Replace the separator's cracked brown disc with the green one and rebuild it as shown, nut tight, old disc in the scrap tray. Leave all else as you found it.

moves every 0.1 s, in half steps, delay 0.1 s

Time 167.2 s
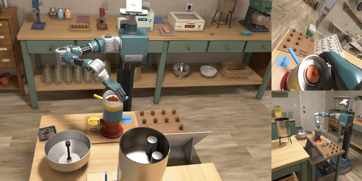C534 R485734571500600500599500483096t516473615i521611621m504609625r488605622l472603603e401698625

Rt499497498i500501498m500502498r500503499
Rt499496497i500502498m500502498r500503498l500504497
Rt499495495i500507495m500508494r500509495l501506496
Ri500508496m500511492r500513491l500511492
Rt499500500l500510492
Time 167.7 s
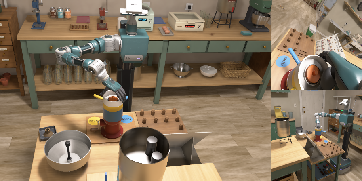C534 R485734571499600501599501483096t515468611i521614618m504613622r488610620l472605602e401698625

Rt500503503r500507495
R502486504t500501502i500504497m500504497r500506496l499508492
R502464504t500501501
R502436502t500505503i500492505m500493505r500494504l500494505
R500414502t500510506i500487508m500488508r500488508l501491508
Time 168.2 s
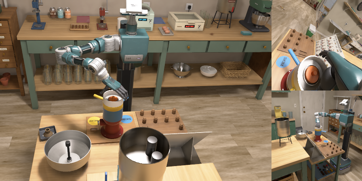C534 R485731571500600501599501483096t515468612i521623613m504624614r488624610l471619590e401697625

R481428492498506498500t500512507i500487508m500487508r500488508
R446472475495516492500t500510506i500488507m500487507r500489507l500492506
R421514463493524489500i500490505m500488504r500489504l500490507e459510551
R411538458493526487500t500504502i500489503m500489502r500489503l500490506e459514555
R414548456491526487500t500505503i500488502m500489501r500489501l500491505e465516553
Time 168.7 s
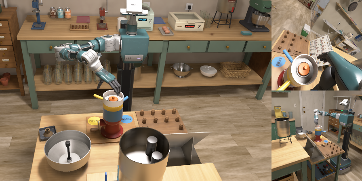C534 R475719565504600497596495473096t515482620i521607624m504606625r488608621l472606601e397694630

R416552456491526489500t500508504i500491500m500487501r500488500l500494503
R417552459493524489500t500511503m500487500r500488500l500498501
R417550461493524489500t500512502m500488500r500488500l500499501
R415550458491526489500t500512501i500496499m500488500r500488500l500498501
R415550458491526489500t500510500i500491499m500488500r500488500l500499500
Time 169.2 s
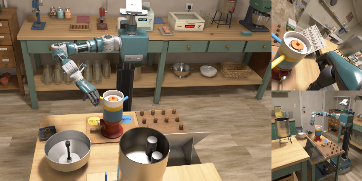C534 R452733553514598489586482452081t515493625i521591626m504587625r488589622l472597606e390699641

R415550458491526489500t500508499i500490500m500488500r500488500l501495502
R415548458491526487500t500509500i500490500r500488500l501492503
R415548458493524487500t500510500i500488500m500495500r500495500l501486503
R415550458493524489500t500511500i500488500m500496500r500495500l500484501
R423554461493524491500t500510500i500494500e507514489
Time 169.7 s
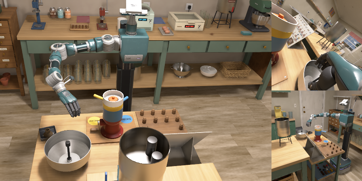C534 R428747541521595478570469435051t515509625i521577626m504572626r488572622l473588609e388702646

R431560468493522491500t500510500i500496500l500491499e510518483
R450556475493516493500t500501500i500497500m500499500e512526481
R475552490496508498500t501505499i500495499m500498499l500496500e511530487
R496534498t500504500i500500499m500500499e509520489
R502514502500502500500t500505499i500499499m500499499
